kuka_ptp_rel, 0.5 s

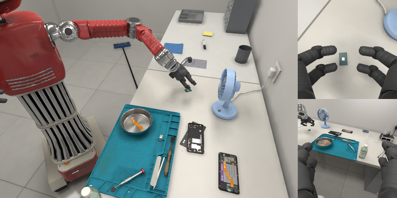R joints 40 14 4 139 68 -90 77, 476 -95 309, 53 82 -22, 85 -51 15, 126, tips 18 -74 147, 18 74 147, -18 74 147, -18 -74 147. L joints 26 82 -22 93 -138 80 -6, 474 736 72, 18 62 -76, 96 -29 0, 36, tips 18 26 131, 18 -26 131, -18 -26 130, -18 26 130. Torso joints 310. Camera 1057 169 701, -64 34 -69, 49 87 -3

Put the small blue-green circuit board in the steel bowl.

R: PTP_REL {A1 -0.02, A2 0.01, A3 0.05, A4 0.03, A5 0.04, A6 0.00, A7 0.00}
L: PTP_REL {A1 1.09, A2 -3.78, A3 -1.17, A4 -5.60, A5 -3.63, A6 -0.11, A7 0.86}
L: GRIP(36.2)
